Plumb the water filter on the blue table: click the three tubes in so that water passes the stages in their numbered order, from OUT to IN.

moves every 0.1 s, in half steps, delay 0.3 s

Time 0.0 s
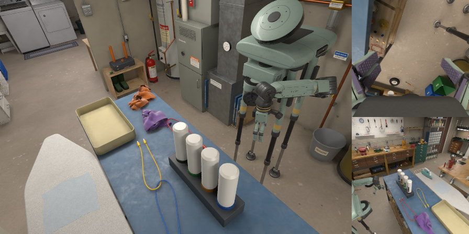C540 R593700444507599491553504585120e674656475

hold
R498500501
R489502505503502503500
R472504511504506509500e496502491
R451504519508508516500e493500487
R433504530514510521500e491502482
R417500540518512528500e485506475
R404494552521514534500e482506472
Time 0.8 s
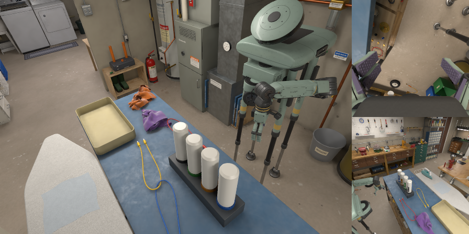C540 R590700445503600492554505584120e674656474

R391486566527516539500e479506466
R379476581532514543500e475510461
R375462591537512548500e471512460
R375444599544510550500e467512459
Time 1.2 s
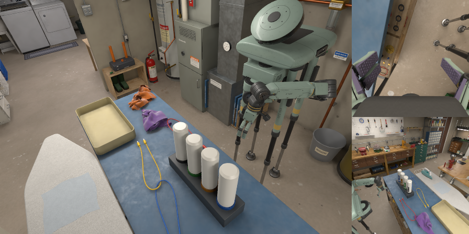C540 R573700454484599505560506579120e670656469

R377424605549508551500e459514455
R384410601554504548500e457516453
R387394596560498546500e452516453
R398386583563492542500e450520453
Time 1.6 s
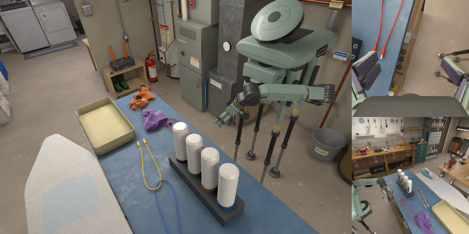C540 R546692473455583533566506575120e662657460

R402378569568488538500e445518455
R411384548568484530500e441518457
R414394529568478522500e437520458
R416408510568474513500e436520461
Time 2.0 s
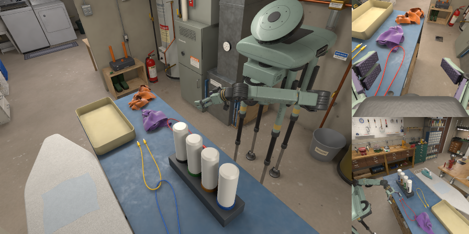C540 R521670494433544559565496576120e651658450

R418426495567472503500e433518464
R423454483563472496500e434520468
R426478478559470489500
R429506475553470480500
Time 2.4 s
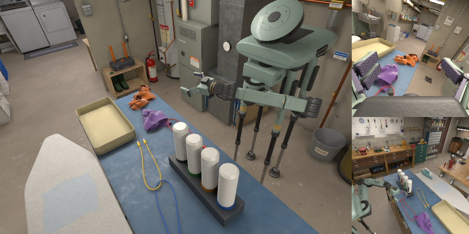C540 R502647501420503560556467576120e637660442

R434524478545470476500e433514480
R444542484540472471500e436514484
R454558489535476468500e441510489
R463564493529478468500e446508491
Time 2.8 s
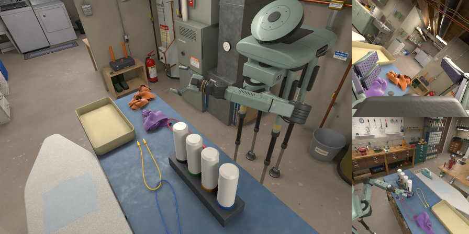C540 R485641497409489539536432564120e623662436

R473564499520480468500e451506494
R482562503517484469500e456502499
R489556505513488472500e465502499
R495548505508490477500e471498501
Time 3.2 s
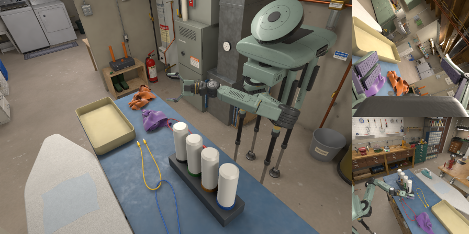C540 R475652494402502520508412547120e610665433

R497540505506492482500e478498502
R499526504503494487500e485498500
R501514502502498493500
R501504502
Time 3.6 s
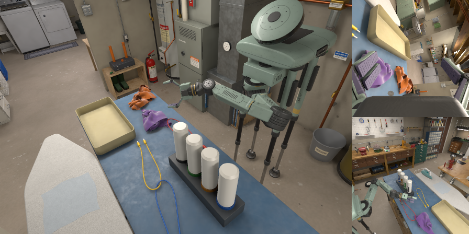C540 R472665495403521512485409537120e602666433

R500502500499500498500
hold
hold
B501499500
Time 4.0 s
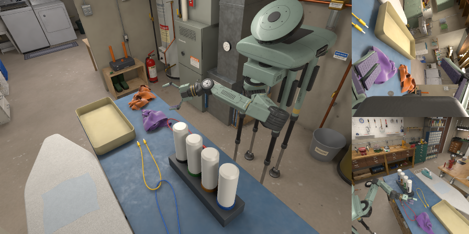C540 R472669496404527510478409535120e600666433

B505494500
B512485500
R496502501 B519476500
B525469500
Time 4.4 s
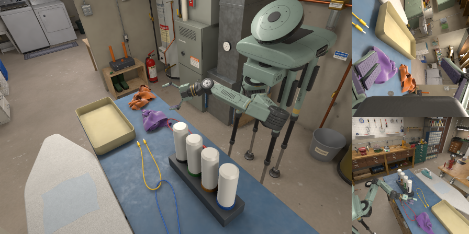C540 R472669496404528510478409535120e600665433

B528467500
B526469500
B523472500
B517479500
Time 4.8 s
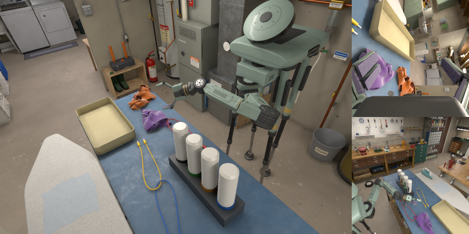C540 R460669499404528510478409535120e588665436

B509489500
hold
hold
hold
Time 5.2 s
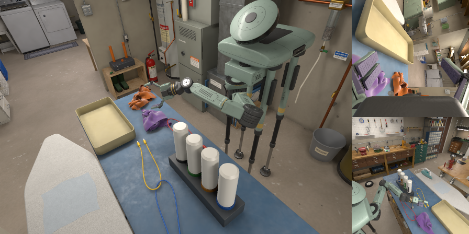C540 R444669503404528510477409536120e572665440

hold
hold
hold
R505506495501500498460
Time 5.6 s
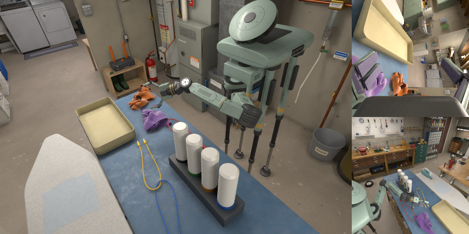C540 R444669502404528510477409535120e572665440

R509514485504498493460
R516524475509496485460
R527536468511496479460e540488504
R539550459515492471460e551486505
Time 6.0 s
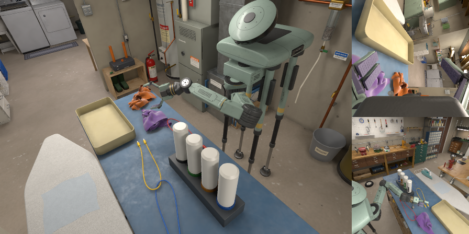C540 R445670502405529510476409535119e572665440

R548562454519488464460e549490506
R559570449522486457460e549494506
R567572449523482455465e545496507
R576572449521478453500e544492509
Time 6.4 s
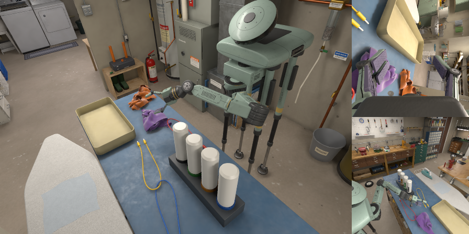C540 R451679494411545509458412524089e580664440

R580568450518478452500e538490511
R584560451516476452500e537486513
R589554452515474453500e537480515
R593546451513472453500e531482515
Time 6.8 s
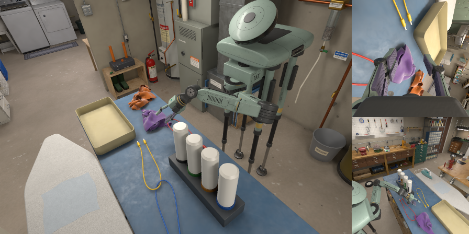C540 R467695483429570507430429502052e591663442

R598540447511470454500e524504506
R600534447508468452500e524502506
R601528445506468453500e526488512
R597518446501472458500e521498509
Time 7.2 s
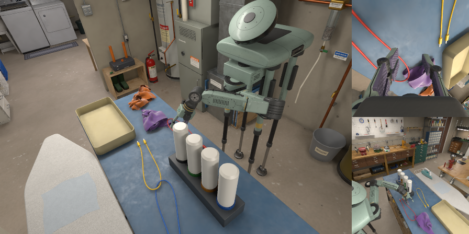C540 R487705472456589504412457479049e600660445

R590510448499474463500e520500507
R571506455498478469500e515488511
R554502461498484478500e511482512
R536502472498490484500e508486508
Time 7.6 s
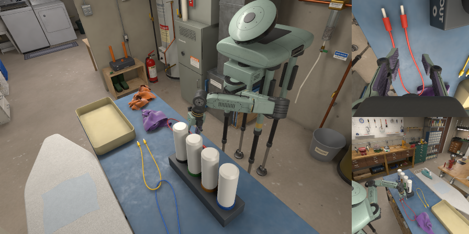C540 R508711461484599502410486458050e606661447

R521500484497494490500
R508500492
R503500497
hold
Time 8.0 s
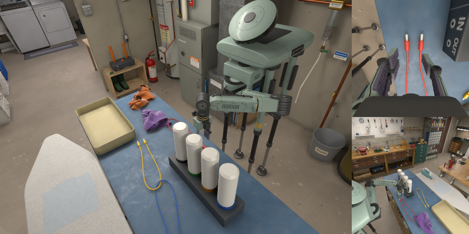C540 R519711453499600500414499449050e609659449

hold
R500508500500500500479
R501518502
R500534506
R499546511500498500500
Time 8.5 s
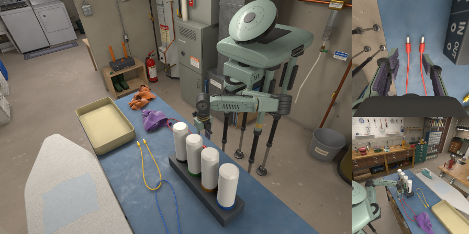C540 R520711453500600500415500448050e610658449

R499546513
R501542510500498500500
R502534506e499508498
R501528502e499506498
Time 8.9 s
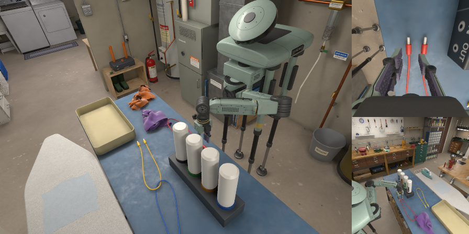C540 R520718454500600500415500447030e610661448

R500518500e499504498
R499510498
hold
hold
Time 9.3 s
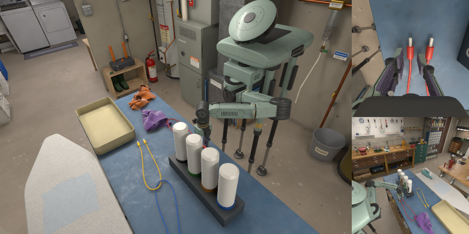C540 R520726456500600500415500447029e610664447

R500500500500500500490
R500500500500500500472
hold
hold
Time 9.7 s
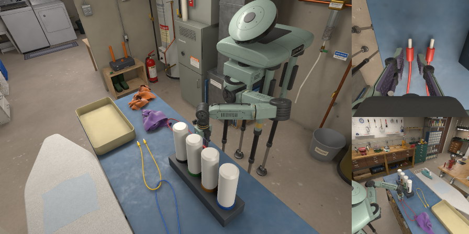C540 R520727455500600500415500447029e610664447

hold
hold
hold
hold
